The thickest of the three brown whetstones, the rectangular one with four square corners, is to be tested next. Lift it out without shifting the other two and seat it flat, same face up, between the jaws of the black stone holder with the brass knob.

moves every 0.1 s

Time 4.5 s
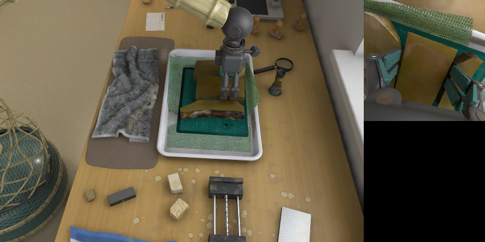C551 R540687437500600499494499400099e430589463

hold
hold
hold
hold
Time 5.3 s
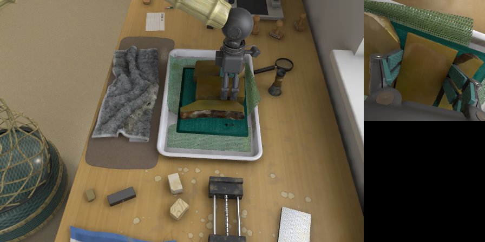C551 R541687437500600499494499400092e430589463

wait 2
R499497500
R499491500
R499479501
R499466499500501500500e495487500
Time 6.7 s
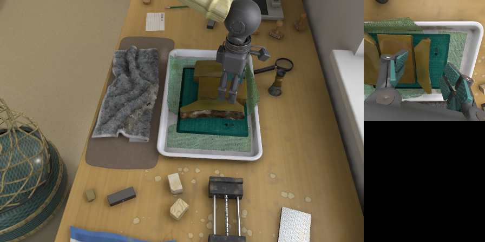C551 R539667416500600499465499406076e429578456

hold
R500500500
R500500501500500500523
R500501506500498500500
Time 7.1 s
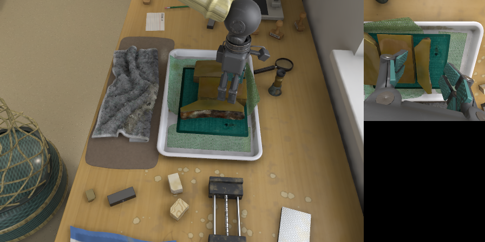C551 R539668416500600499465499406082e430578456

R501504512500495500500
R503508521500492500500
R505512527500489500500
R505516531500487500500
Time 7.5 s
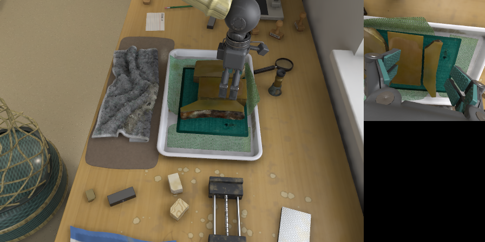C551 R540671425500600499477499403099e429580458

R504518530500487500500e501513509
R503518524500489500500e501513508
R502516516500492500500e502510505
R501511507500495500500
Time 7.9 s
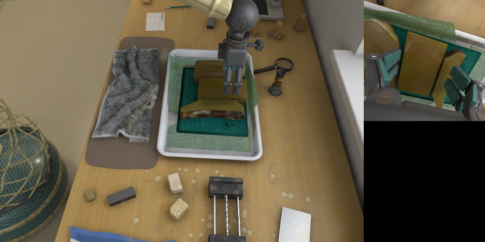C551 R541678434500600499492499400099e430585461

R500507502
R500503500
hold
hold
hold
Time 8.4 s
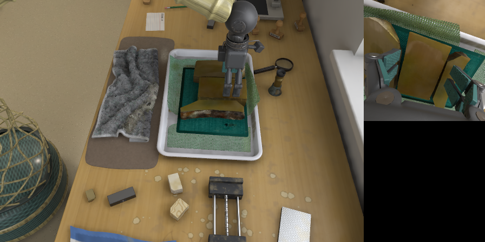C551 R542681435500600499495499400099e430586461

hold
R500503501
R500506501499499500500
R500508501
R500509501
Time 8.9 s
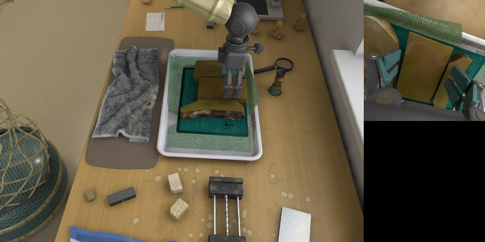C551 R542682436500600498495498400099e431587461

R500509500
R500508500
R500506501
R500503501
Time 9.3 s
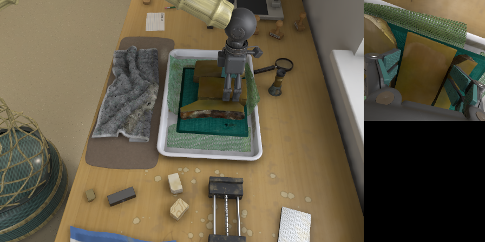C551 R542687436500600498495498400099e432589461

R500501500
hold
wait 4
R499499501
hold
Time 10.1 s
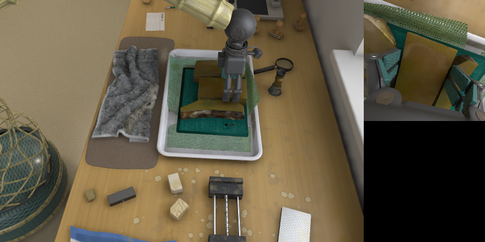C551 R542687436500600498495498400099e432589461

hold
hold
R500500500499500500477
hold
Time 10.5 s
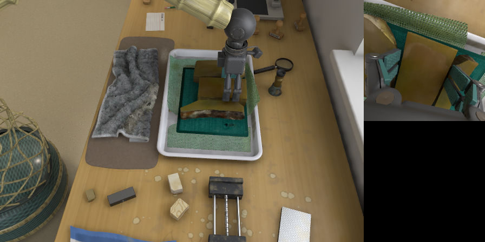C551 R542687436500600497495497400093e431589461

hold
hold
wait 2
R499497500
R499494500
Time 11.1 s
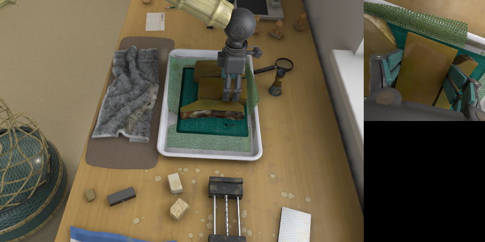C551 R542687436500600497495497400092e431589461

R499490500
R500486500
R500485500e499497500
Re499499500
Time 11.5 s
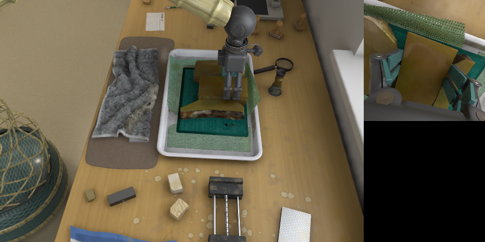C551 R542685436500600497495497400092e431588462

R498489501
R499490500
R499490500
R498490500
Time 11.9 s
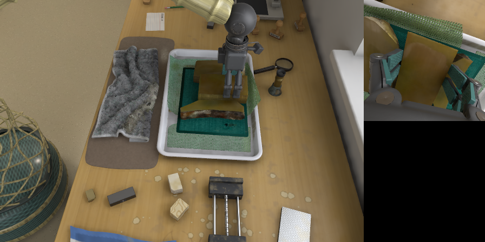C551 R542683436500600497495497400092e430587462

R499485500
R499475500
R498467498500501501500
R497464486500506501500e497487495
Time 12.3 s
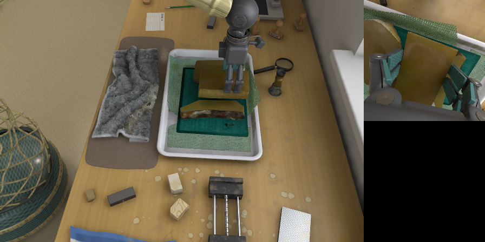C551 R542676435500600497495497400092e429583461

R496467472500511501500
R495476461500515501500
R494484455500518501500
R494490454500519501500e507497485
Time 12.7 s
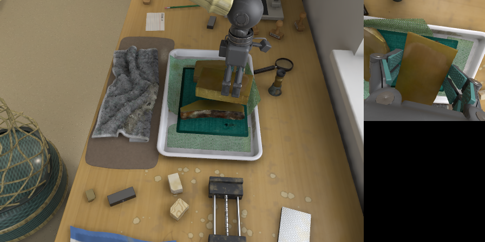C551 R540667420499600497473497404092e430578456

R494492454500518501500
R494493455500518501500
R494493454500518501500
R494494454500518501500e509502481
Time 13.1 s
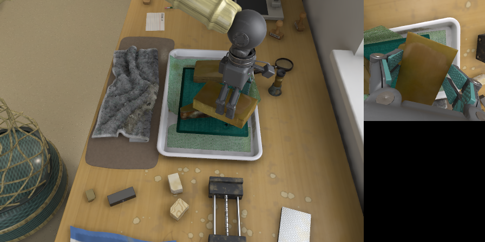C551 R538667400499600498447497415092e433578449

R494494454500518501500
R494494455500518501500
R493493454501519501500
R493494455501518501500e510504477
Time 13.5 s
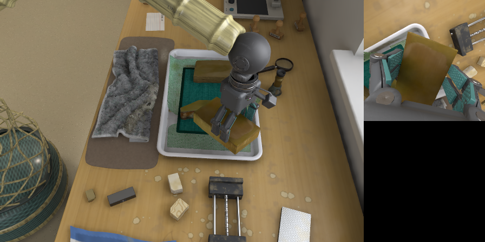C551 R536667379497600498425497433092e437579440

R494494454500518500500
R494495454500518500500
R493493454501518500500
R493493454501518501500e508505473
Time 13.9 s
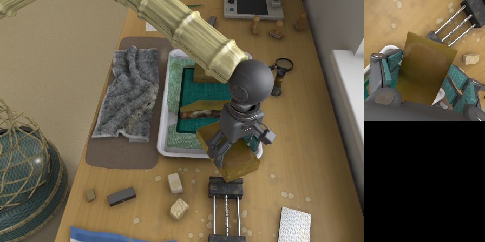C551 R534667359497600499410497457092e441581429

R494494456500518501500
R495497457500518500500
R494499457500518500500
R494501461501515500500
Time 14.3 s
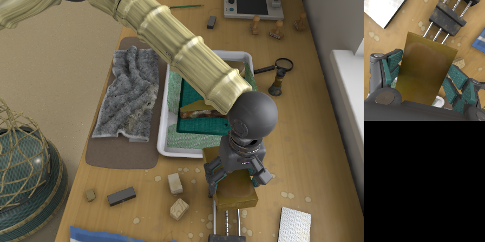C551 R532668339496600499401496484092e445584417

R495504467501513500500e507511476
R496505475501510500500e505511482
R497506482500507500500
R497503490501505499500
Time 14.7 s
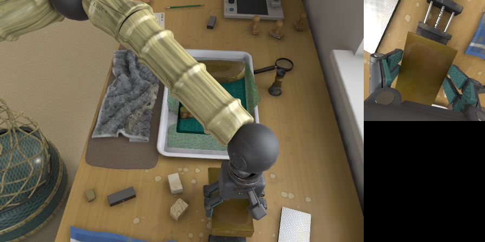C551 R531672328496600500400496499092e448590409

R497499496501503499500
R498495499
hold
R498493502
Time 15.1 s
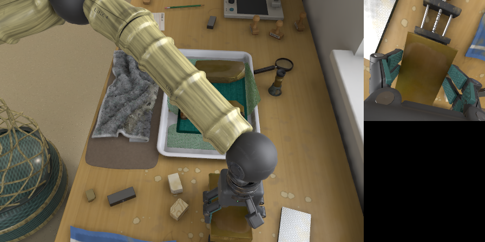C551 R531675325497600500400497503092e448590408

hold
hold
R499493501502500499500
R499496500
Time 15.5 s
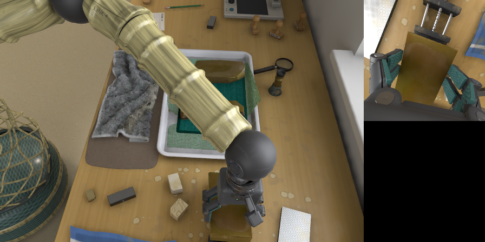C551 R531675325497600500400497503092e448590408

R499500500
R500502501
R499501501
R498499501
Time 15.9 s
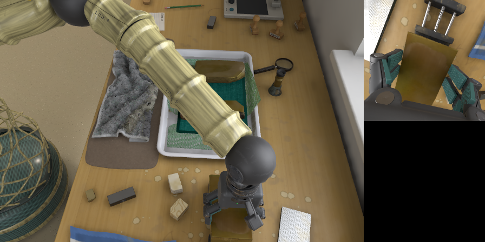C551 R531678325497600500400497503092e449591407

R498498501
R498498501
R498498501
R498497501
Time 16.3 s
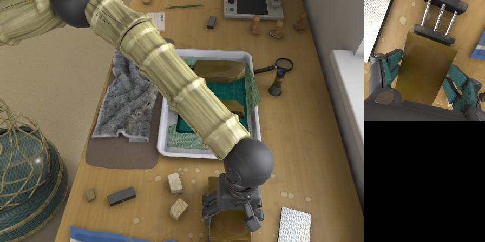C551 R531680325497600500400497503092e449592407

R499495501
hold
hold
R499499501500500500520
R499498501
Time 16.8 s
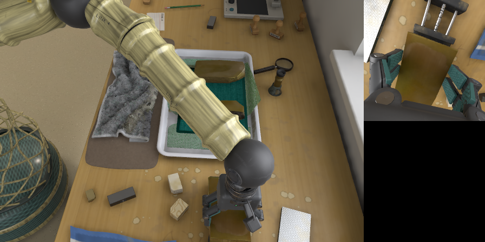C551 R531680325497600500400497503092e449593407

R499497501
R499496500
R499490500
R499480501e497493503
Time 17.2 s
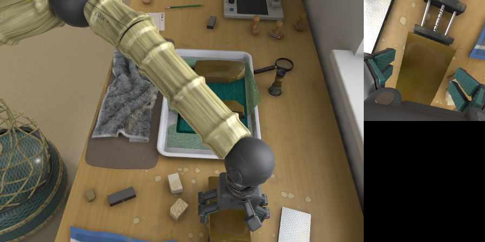C551 R531678325497600500400497503112e449591406

R499468501e496489503
R499460500
R499459500
R499465501
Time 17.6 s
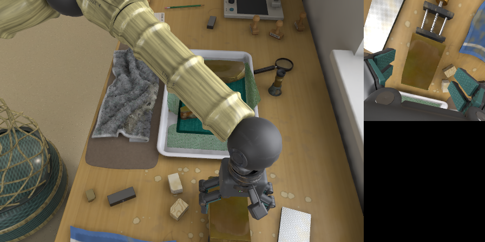C551 R531665325497600500400497503112e446584407

R500475501
R500485501
R500493500
hold
